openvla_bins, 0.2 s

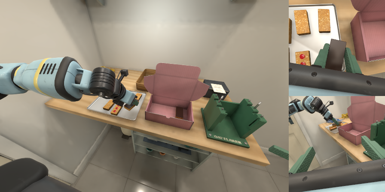R 295 167 206, -75 -36 55, 66 -49 57, 110. L -58 28 483, 34 34 88, 81 36 -45, 36. Base. Head 17 39. Camera 403, 0 -77 -63

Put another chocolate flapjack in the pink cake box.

128 128 128 128 128 128 255 157 117 117 126 125 123 78 128 128 128 128 128
